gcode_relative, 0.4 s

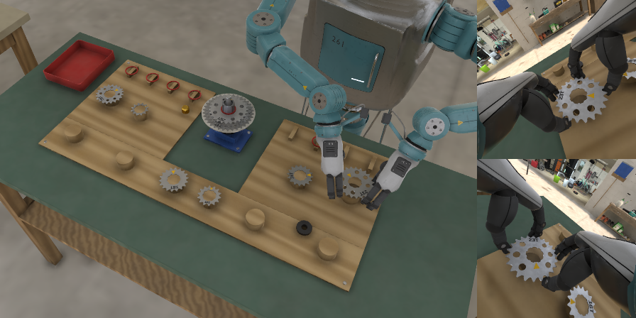R 551 193 59, -12 21 -97, 89 45 -2, 50, tips 15 14 124, 24 79 125, 6 80 125. L 523 276 59, 3 -24 -97, -98 -20 2, 50, tips 15 -14 124, 24 -79 125, 6 -79 125. Base. Camera 1214 363 960, -50 -36 -79, -61 80 2

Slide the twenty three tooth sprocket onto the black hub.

T1 G91 G1 X-1.7 Y-57.9 Z24.9 A0.0 B-0.1 C-7.8 S50.2
T1 M100 (thumb) 1.1 -0.6 -0.1
T2 G91 G1 X10.5 Y-55.2 Z24.0 A0.0 B0.0 C-7.7 S49.9
